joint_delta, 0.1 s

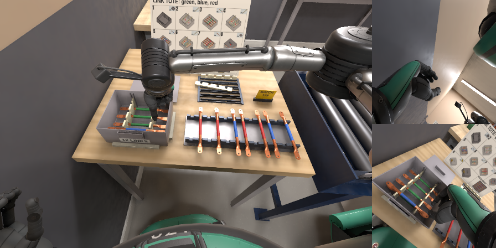R joints 89 27 -91 112 58 -84 91, 434 22 111, -18 9 -98, 98 -4 -18, 5, tips 15 33 124, 15 61 126, 6 44 74, -10 40 65, -21 39 59. L joints -56 17 -3 124 24 82 65, 205 245 193, 65 -45 61, -16 -87 -46, 21, tips 15 -29 124, 21 -64 126, 4 -65 125, -12 -65 122, -28 -67 110. Torso joints 280. Base. Head -10 49. Camera 114 -13 481, 58 -11 -81, -17 -99 1

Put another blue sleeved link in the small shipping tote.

R502647490609475591399499t500500500i500500500m500500500r500500500l500500500 L500500500500500500500500t500500500l500500500
